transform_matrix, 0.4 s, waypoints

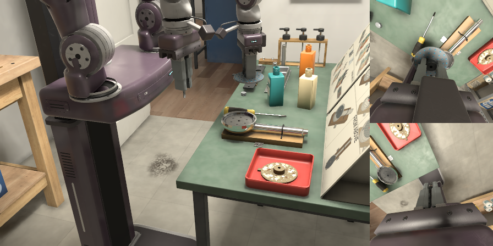R 282 -149 251, 1 0 -100, -27 -96 0, 10. L 367 156 176, 0 1 -100, 48 -88 -1, 27. Base. Camera 618 -927 577, -36 82 -45, 93 37 -7
right matrix: 0.964 -0.266 0.008 0.282 -0.266 -0.964 -0.003 -0.149 0.009 0.001 -1.000 0.251; gripper: 0.010
left matrix: 0.878 0.478 -0.002 0.367 0.478 -0.878 0.014 0.156 0.005 -0.013 -1.000 0.176; gripper: 0.027
base: 0.000 0.000 0.000

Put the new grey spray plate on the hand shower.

right matrix: 0.964 -0.266 0.009 0.282 -0.266 -0.964 -0.002 -0.149 0.009 -0.001 -1.000 0.251; gripper: 0.000
left matrix: 0.759 0.651 -0.004 0.354 0.651 -0.759 0.004 0.085 0.000 -0.006 -1.000 0.122; gripper: 0.017
